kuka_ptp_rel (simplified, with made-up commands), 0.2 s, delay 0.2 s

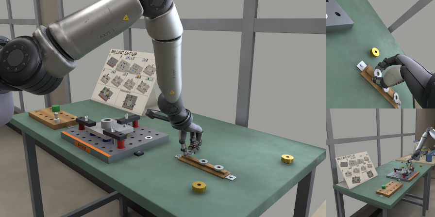R joints 153 49 -30 116 11 22 -41, 394 -431 34, 0 0 -100, 87 -50 0, 19, tips 13 24 104, 20 54 105, 6 56 105, -8 35 48. Torso joints 757. Base. Camera -459 -578 421, 93 25 -28, 26 -97 0

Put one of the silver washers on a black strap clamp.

PTP_REL {A1 -0.60, A2 -7.96, A3 4.27, A4 1.93, A5 4.34, A6 -2.37, A7 2.19}
GRIP(3.7)
SET_ring({ring_x 0.0, ring_y 0.9, ring_z -0.8})
